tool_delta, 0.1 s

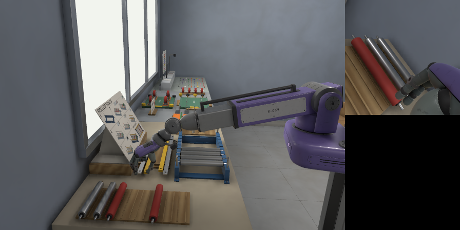R -122 538 959, -14 99 1, -95 -13 -30, 37, tips 15 21 122, 23 73 123, 6 74 123, -8 31 78, -18 32 70. Base. Camera 633, 0 29 96, 100 -1 0

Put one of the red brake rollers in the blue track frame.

R533554510495499521501t500499500i501500499r500500500l501500500 B500500500
